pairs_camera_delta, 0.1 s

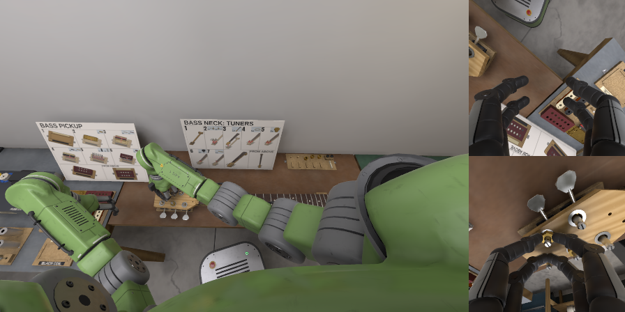R -302 172 753, -10 68 73, 86 43 -28, 12, tips 18 -13 145, 18 16 145, -18 5 145, -18 -4 145. L -492 224 634, 0 54 84, -78 53 -34, 55, tips 19 36 147, 18 -36 147, -18 -36 147, -18 35 147. Base. Head -16 57. Camera 789, 0 -54 -84

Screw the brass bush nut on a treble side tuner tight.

R: position x=+0 y=+0 z=+1 rotation rx=+0.0 ry=+0.1 rz=+0.3 grip=-12 thumb thumb_x=+1 thumb_y=+23 thumb_z=-12 index index_x=-1 index_y=-35 index_z=-20 middle middle_x=+0 middle_y=-32 middle_z=-23 ring ring_x=+0 ring_y=+31 ring_z=-23 | L: position x=+0 y=+0 z=+0 grip=-1 index index_x=+0 index_y=+0 index_z=+0 middle middle_x=+0 middle_y=+0 middle_z=+0 ring ring_x=+0 ring_y=+0 ring_z=+0 | base forward=+0 left=+0 turn_left=+0.0
